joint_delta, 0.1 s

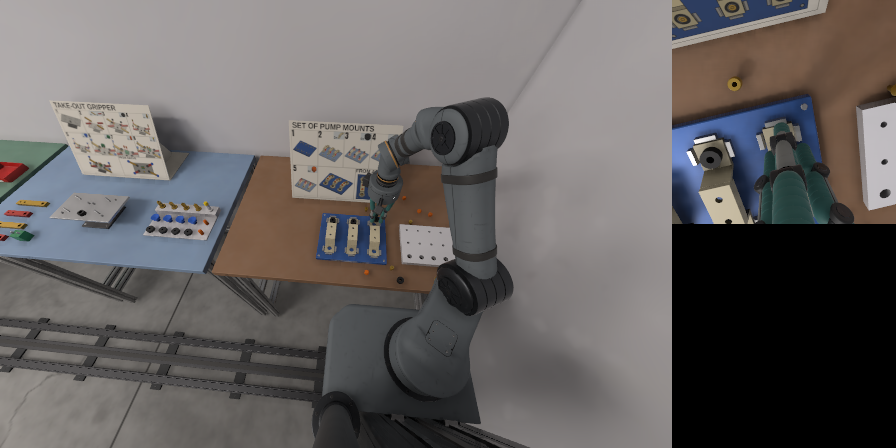R joints 34 -59 32 111 -11 42 -15, 509 65 905, 1 0 -100, 50 -87 1, 21. Torso joints 764. Base. Head 5 56. Camera 10 175 1586, 56 5 -83, 9 -100 0

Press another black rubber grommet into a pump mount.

R500493512507511481508499 B500500500
